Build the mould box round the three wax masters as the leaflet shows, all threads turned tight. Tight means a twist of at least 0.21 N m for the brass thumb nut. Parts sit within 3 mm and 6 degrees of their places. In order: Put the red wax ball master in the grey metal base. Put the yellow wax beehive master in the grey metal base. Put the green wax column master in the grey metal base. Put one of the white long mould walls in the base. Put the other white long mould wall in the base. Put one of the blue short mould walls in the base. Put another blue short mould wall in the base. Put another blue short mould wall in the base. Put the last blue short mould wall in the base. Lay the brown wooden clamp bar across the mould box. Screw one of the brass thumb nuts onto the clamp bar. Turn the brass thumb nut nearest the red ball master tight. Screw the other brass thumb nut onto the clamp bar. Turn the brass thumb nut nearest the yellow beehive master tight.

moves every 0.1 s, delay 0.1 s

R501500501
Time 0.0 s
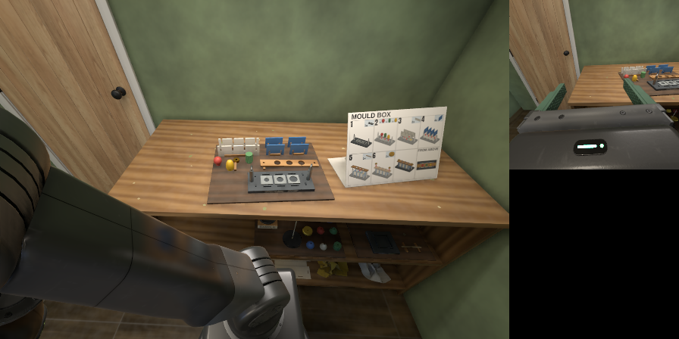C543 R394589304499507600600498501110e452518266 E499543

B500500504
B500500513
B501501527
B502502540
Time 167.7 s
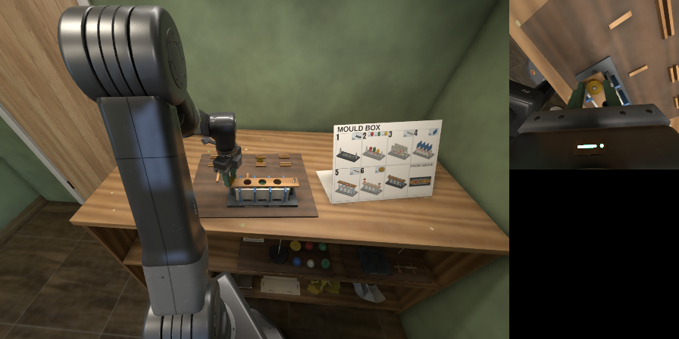C542 R475633384500600500533500594035e462514315 E466542

R500500499500443500500
R500499499500443501500
R500499499500444501500
R500499499500444500500
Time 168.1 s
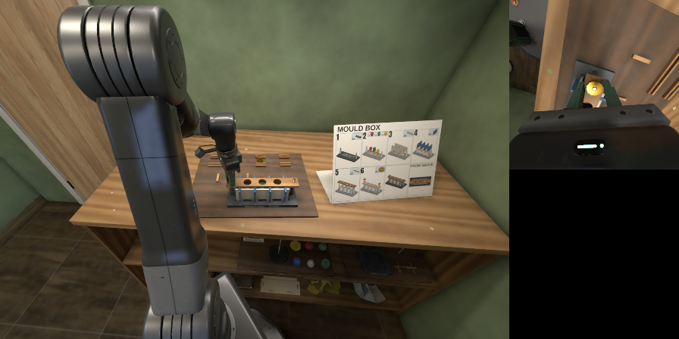C542 R475633384500600500451500587035e462514315 E466542

R500500499500443499500
R499500499500443500500
R499500499500443500500
R500499500500443500500
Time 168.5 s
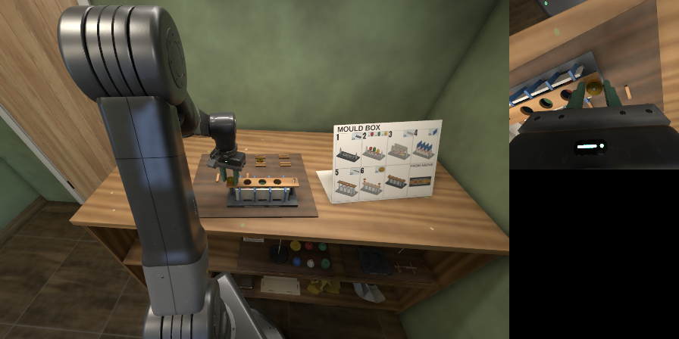C542 R475633384500600500402500522035e462514315 E466542

R500499499500443500500
R500499499500443500500
R500499499500443500500
R500499499500443500500
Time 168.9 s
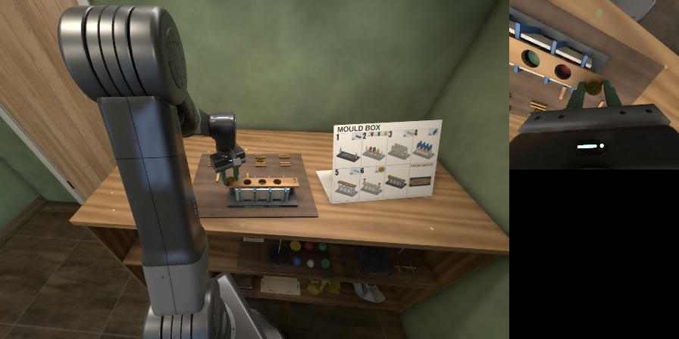C542 R475633384500600500426500433035e462514315 E466542

R500500499500444500500
R500500499500444500500
R499500499500443500500
R499499499500443500500
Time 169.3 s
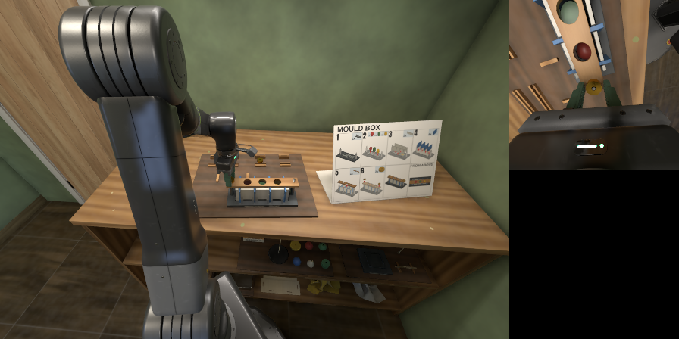C542 R475633384500600500500500400035e462514315 E466542

R500499499500443500500
R500499499501443500500
R500500499501447500500
R500500499500467500500
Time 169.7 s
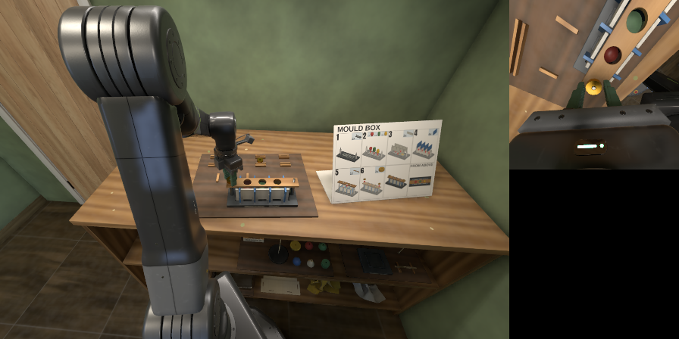C542 R475633384500600500568500427035e462514315 E466542

R500499500500488500500
R499499500500498500500
R499499499
R500500499500500500487
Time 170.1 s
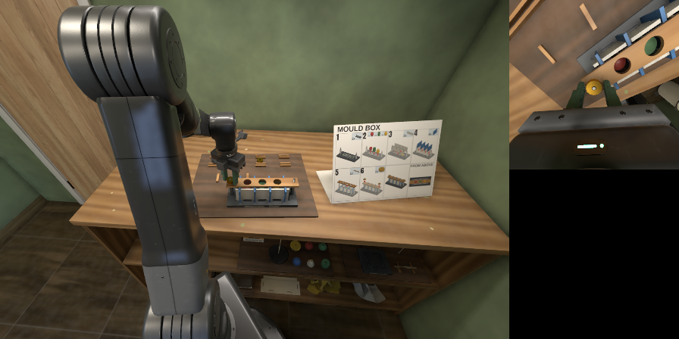C542 R475633384500600500587500450035e462514315 E466542

hold
hold
hold
R500499499500504500500
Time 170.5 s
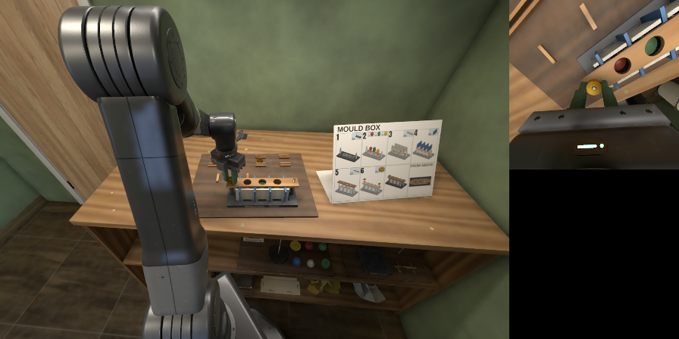C542 R475633384500600500587500450027e462514315 E466542

R500499499500524500493
R500499498500545500500
R499499498500555500500
R499499498500556499500
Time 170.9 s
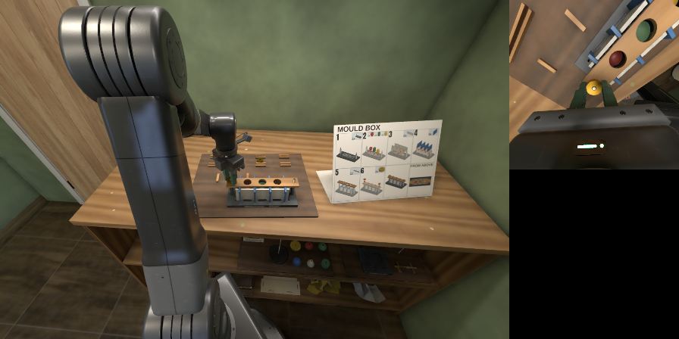C542 R475633384500600500557500418027e462514315 E466542

R500499498500557499504
R500499498500557500500
R500499498500557500500
R500499498500557500500
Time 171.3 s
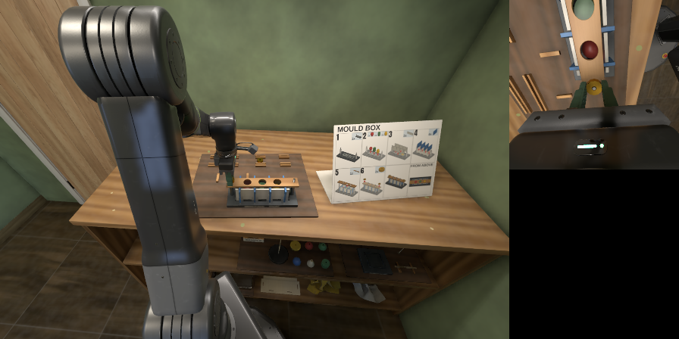C542 R475633384500600500476500403027e462514315 E466542

R499499498500557500500
R499499498500557500500
R499499498500557500500
R500499498500557500500
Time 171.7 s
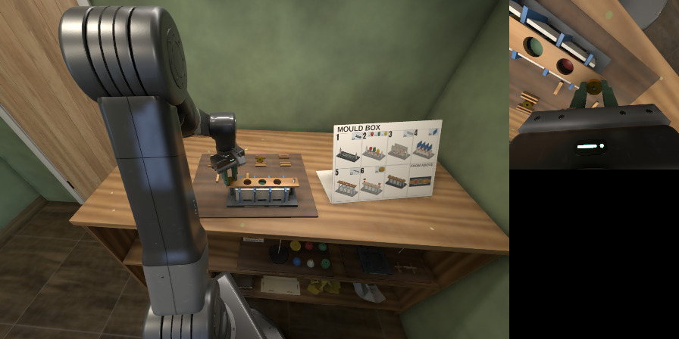C542 R475633384500600500411500454027e462514315 E466542

R500499498500557499500
R499499498500557499500
R499499498500556500500
R499499498500556500500
